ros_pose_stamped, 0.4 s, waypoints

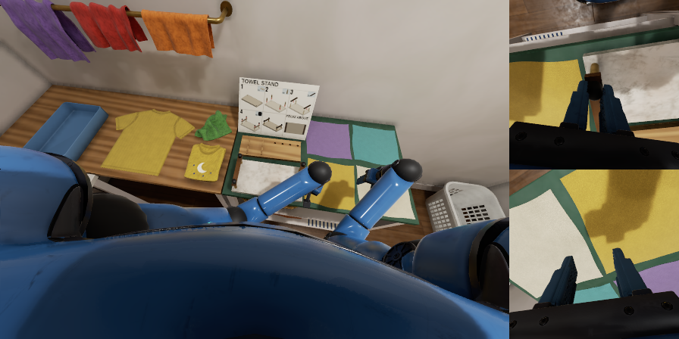R 426 -439 128, 19 -6 -98, 26 96 0, 50. L 365 -171 106, 8 -3 -100, 35 94 0, 19. Base. Head 8 64. Camera 91 9 824, 43 6 -90, 14 -99 0
right_pose: {position: {x: 0.4259, y: -0.4385, z: 0.1277}, orientation: {x: 0.133, y: 0.986, z: -0.015, w: 0.100}}
right_gripper: {position: 0.0495}
left_pose: {position: {x: 0.3648, y: -0.1710, z: 0.1062}, orientation: {x: 0.179, y: 0.983, z: -0.007, w: 0.042}}
left_gripper: {position: 0.0193}
base: {forward: 0.0000, left: 0.0000, turn_left: 0.000}
head: {pan: 0.139, tilt: 1.118}

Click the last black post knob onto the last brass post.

right_pose: {position: {x: 0.4261, y: -0.4385, z: 0.1275}, orientation: {x: 0.130, y: 0.986, z: -0.013, w: 0.100}}
left_pose: {position: {x: 0.3654, y: -0.1711, z: 0.1070}, orientation: {x: 0.174, y: 0.984, z: -0.004, w: 0.042}}
left_gripper: {position: 0.0503}
base: {forward: -0.0003, left: -0.0003, turn_left: 0.000}
head: {pan: 0.143, tilt: 1.116}
